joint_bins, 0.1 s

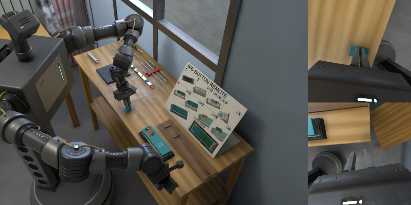R joints 96 24 -114 59 -53 20 -101, 709 -237 80, 20 28 -94, 81 -59 0, 24. L joints 94 40 -116 137 -60 -28 -42, 400 208 34, 22 -20 -96, -66 -75 0, 5. Torso joints 693. Base. Camera 766 -790 1133, -15 69 -71, 98 21 0

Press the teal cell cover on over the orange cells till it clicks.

127 128 128 127 129 128 128 56 136 123 125 129 128 132 142 1 130 128 128 128
